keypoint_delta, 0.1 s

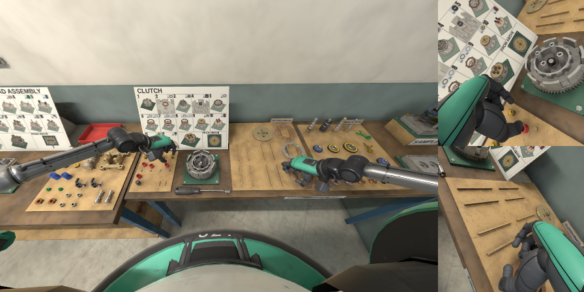R 298 548 274, 0 100 -3, -58 2 82, 19, tips 17 23 107, 17 71 108, 6 43 74, -10 40 66, -21 39 60. L -214 517 356, 0 100 -1, -56 -1 -83, 20, tips 15 -22 125, 15 -71 126, 6 -44 75, -10 -40 66, -21 -39 60. Base. Head -3 51. Camera 596, 0 78 62, 100 0 0

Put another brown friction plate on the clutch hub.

R554509491496501504508500501t501500500i501500500m500500500r500500500l500500500 L500500500498500496503500504t500500500i500500500m500500500r500500500l500500499 B500500500 E500499
